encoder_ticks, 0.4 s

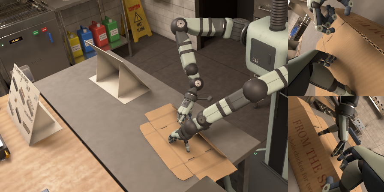R joints 107 32 38 119 11 43 -50, 489 -104 48, 18 7 -98, 91 36 19, 29, tips 13 10 91, 13 68 91, 5 37 63, -8 34 56. L joints 94 3 40 59 3 -30 -85, 570 -27 14, 2 0 -100, -15 99 0, 81, tips 13 9 104, 18 -88 105, 2 -90 105, -11 -88 102. Torso joints 754. Base. Camera 1104 931 1090, -31 -76 -58, -87 46 -14
3266,2418,2478,3404,2172,2536,1479,29,13,10,91,13,68,91,5,37,63,-8,34,56,3115,2079,2498,2716,2087,1712,1076,81,13,9,104,18,-88,105,2,-90,105,-11,-88,102,754,0,0,2048

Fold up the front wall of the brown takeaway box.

3269,2422,2472,3377,2154,2500,1455,29,11,10,90,13,68,91,5,37,63,-8,34,56,3101,2057,2480,2696,2110,1689,1076,70,13,8,104,18,-88,105,9,-71,108,-11,-88,102,753,0,0,2048
